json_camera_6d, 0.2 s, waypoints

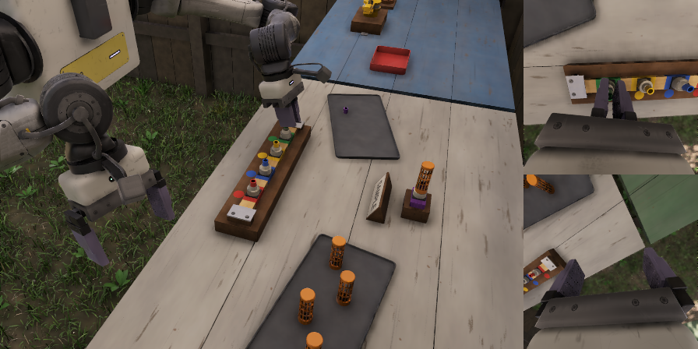R -172 73 583, 23 87 44, -66 47 -58, 94. L 63 -125 999, 25 84 48, -53 54 -66, 11. Camera 628, 0 -78 -63
{"right": {"position": [-0.172, 0.073, 0.583], "rotation": [0.713, 0.156, -0.684, -0.661, 0.474, -0.582], "gripper": 0.094}, "left": {"position": [0.063, -0.125, 0.999], "rotation": [0.811, 0.085, -0.578, -0.527, 0.535, -0.661], "gripper": 0.011}}

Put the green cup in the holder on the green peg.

{"right": {"position": [-0.172, 0.073, 0.583], "rotation": [0.713, 0.156, -0.684, -0.661, 0.474, -0.582], "gripper": 0.094}, "left": {"position": [0.063, -0.122, 1.003], "rotation": [0.812, 0.085, -0.578, -0.526, 0.535, -0.661], "gripper": 0.008}}
